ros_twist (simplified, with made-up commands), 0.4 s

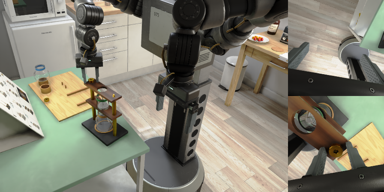R 478 -81 248, 0 0 -100, 90 -44 0, 43. L 472 431 379, 0 0 -100, 0 -100 0, 110. Base. Camera 881 794 820, -52 -64 -57, -79 61 5

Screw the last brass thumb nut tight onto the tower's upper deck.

right_twist: {linear: {x: -0.001, y: -0.001, z: 0.035}, angular: {x: 0.00, y: 0.00, z: 0.02}}
right_gripper: {position: 0.043}
left_twist: {linear: {x: 0.000, y: 0.000, z: 0.000}, angular: {x: 0.00, y: 0.00, z: 0.00}}
left_gripper: {position: 0.110}
cmd_vel: {linear: {x: 0.000, y: 0.000}, angular: {z: 0.000}}
